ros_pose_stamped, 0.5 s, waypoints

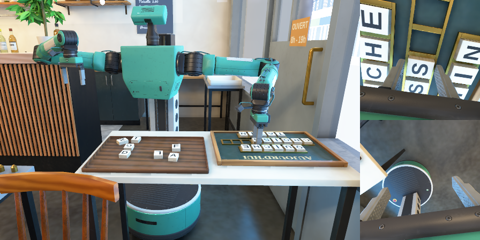R 387 -299 254, 0 0 -100, -18 -98 0, 110. L 380 597 32, 1 0 -100, -98 -21 -1, 53. Base. Camera 1423 529 429, -92 -25 -30, -26 97 -1
right_pose: {position: {x: 0.3871, y: -0.2991, z: 0.2544}, orientation: {x: -0.996, y: 0.093, z: 0.000, w: 0.001}}
right_gripper: {position: 0.1100}
left_pose: {position: {x: 0.3801, y: 0.5975, z: 0.0320}, orientation: {x: -0.779, y: 0.627, z: -0.002, w: 0.002}}
left_gripper: {position: 0.0529}
base: {forward: 0.0000, left: 0.0000, turn_left: 0.000}

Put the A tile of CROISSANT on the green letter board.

right_pose: {position: {x: 0.3873, y: -0.3000, z: 0.2542}, orientation: {x: -0.996, y: 0.092, z: 0.000, w: 0.001}}
left_pose: {position: {x: 0.3809, y: 0.5971, z: 0.0431}, orientation: {x: -0.782, y: 0.623, z: -0.003, w: 0.003}}
left_gripper: {position: 0.0509}
base: {forward: 0.0000, left: -0.0004, turn_left: 0.000}
